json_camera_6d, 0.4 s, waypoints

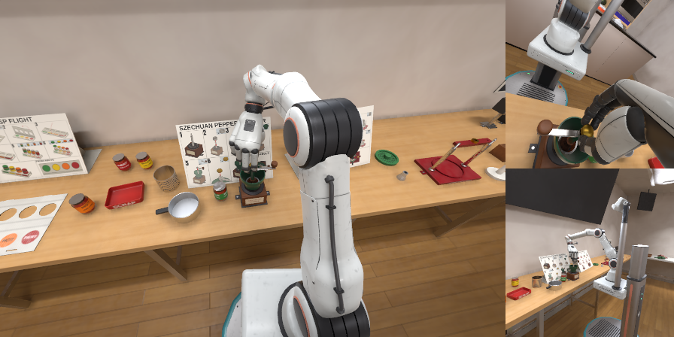R 2 -18 735, -1 67 74, -26 72 -65, 19, tips 22 47 176, 33 87 177, 9 88 176, -14 57 89, -30 56 80. Base. Head -1 48. Camera 1551, 0 -67 -75
{"arm": {"position": [0.002, -0.018, 0.735], "rotation": [0.965, 0.198, -0.169, -0.261, 0.715, -0.649], "gripper": 0.019, "thumb": [0.022, 0.047, 0.176], "index": [0.033, 0.087, 0.177], "middle": [0.009, 0.088, 0.176], "ring": [-0.014, 0.057, 0.089], "little": [-0.030, 0.056, 0.080]}, "base": [0.000, 0.000, 0.000], "head": [-0.017, 0.839]}

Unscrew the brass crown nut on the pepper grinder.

{"arm": {"position": [0.000, -0.017, 0.733], "rotation": [0.866, -0.368, 0.339, 0.500, 0.642, -0.581], "gripper": 0.004, "thumb": [0.023, 0.062, 0.172], "index": [0.032, 0.081, 0.176], "middle": [0.008, 0.081, 0.174], "ring": [-0.014, 0.059, 0.082], "little": [-0.030, 0.058, 0.075]}, "base": [0.000, 0.000, -0.001], "head": [-0.017, 0.839]}
